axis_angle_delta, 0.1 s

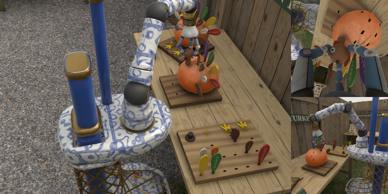R 413 344 275, 0 -23 -97, 100 -1 0, 49, tips 0 -32 146, 27 16 146, -29 17 146. Base. Camera -123 -958 1230, 16 72 -68, 98 -22 0

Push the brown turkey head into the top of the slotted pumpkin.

position: 0.0 0.0 -0.1; gripper: 5.1; thumb: 0.0 -0.2 0.0; index: 0.2 0.1 0.0; middle: -0.1 0.1 0.0
base: 0.0 0.0 0.0
